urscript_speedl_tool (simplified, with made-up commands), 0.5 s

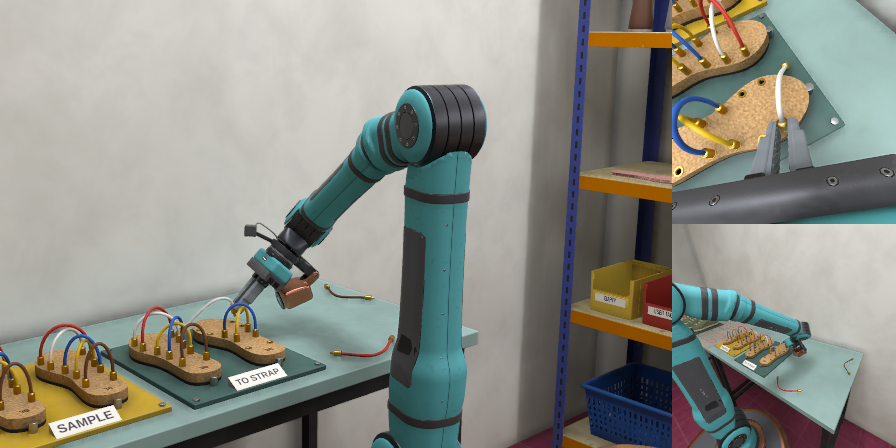R -195 558 1791, -64 73 -24, -39 -5 92, 10. Camera 627, 0 21 98, 100 -1 0

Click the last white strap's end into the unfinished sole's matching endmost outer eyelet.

speedl(in_tool([-0.018, -0.002, 0.020, 0.01, 0.00, 0.01]), a=5)
rq_move(254)
